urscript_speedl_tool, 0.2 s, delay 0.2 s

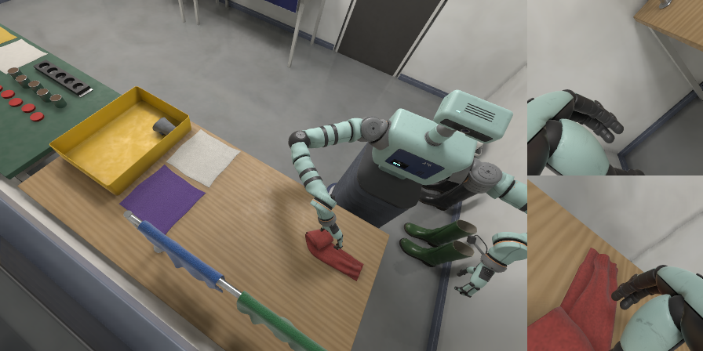R 362 942 298, 0 100 -1, 65 -1 -76, 69, tips 12 -2 104, 18 80 106, 3 80 105. L 784 860 127, -1 100 1, 46 0 89, 40, tips 13 -13 104, 18 -66 105, 3 -66 105. Base. Camera 1832, 8 85 52, 100 -10 0

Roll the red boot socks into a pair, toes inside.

speedl(in_tool([0.003, -0.041, 0.010, -0.30, -0.05, 0.27]), a=5) # right
rq_move(58) # right
set_thumb([0.000, 0.000, 0.000]) # right
set_index([0.000, -0.007, 0.000]) # right
set_middle([0.000, -0.005, 0.000]) # right
speedl(in_tool([0.002, 0.001, -0.001, 0.00, 0.00, 0.00]), a=5) # left
rq_move(127) # left
set_thumb([0.000, 0.000, 0.000]) # left
set_index([0.000, 0.000, 0.000]) # left
set_middle([0.000, 0.000, 0.000]) # left
set_base([0.000, 0.000, 0.00])
